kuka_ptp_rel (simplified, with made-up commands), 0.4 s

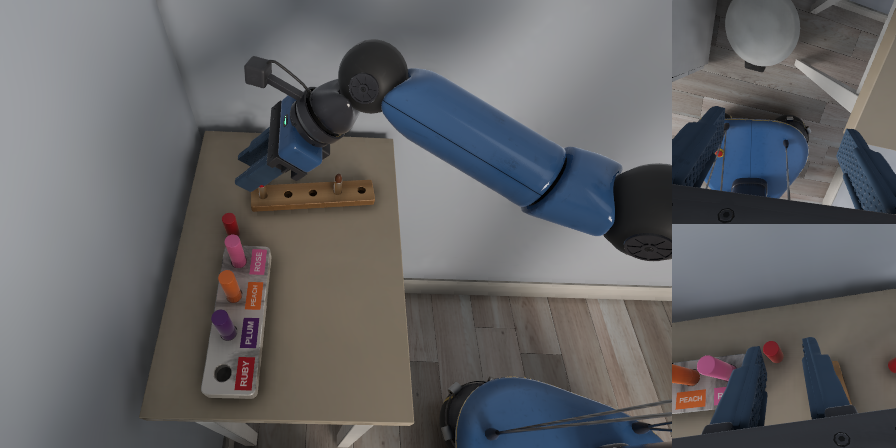R joints 36 22 82 20 -65 151, 624 -527 138, 67 -11 -73, -16 -99 0, 32. L joints -32 25 86 2 -105 -153, 519 -64 130, 7 -8 -99, -10 -99 7, 94. Torso joints 721. Camera 593 -148 612, -13 -50 -86, -98 18 5

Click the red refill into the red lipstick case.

R: PTP_REL {A1 3.15, A2 1.02, A3 -8.18, A4 1.67, A5 7.03, A6 -2.61}
